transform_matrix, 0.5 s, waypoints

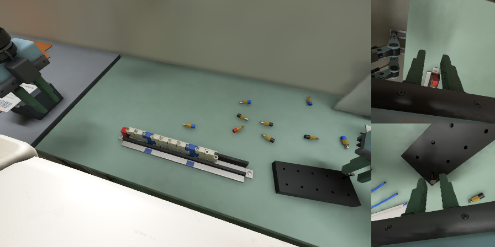R 426 -319 62, 1 1 -100, 35 94 1, 22. L 340 409 156, 0 0 -100, 100 -1 0, 26. Base. Head 17 54. Camera 190 21 433, 56 17 -81, 30 -95 0
right matrix: -0.938 0.348 0.006 0.426 0.348 0.938 0.007 -0.319 -0.003 0.009 -1.000 0.062; gripper: 0.022
left matrix: 0.008 1.000 0.002 0.340 1.000 -0.008 0.000 0.409 0.000 0.002 -1.000 0.156; gripper: 0.026
base: 0.000 0.000 0.000
head: 0.301 0.949

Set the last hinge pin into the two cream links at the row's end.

right matrix: -0.938 0.347 0.009 0.426 0.347 0.938 -0.001 -0.319 -0.009 0.002 -1.000 0.061; gripper: 0.003
left matrix: 0.008 1.000 0.002 0.340 1.000 -0.008 0.000 0.410 0.000 0.002 -1.000 0.156
head: 0.301 0.947
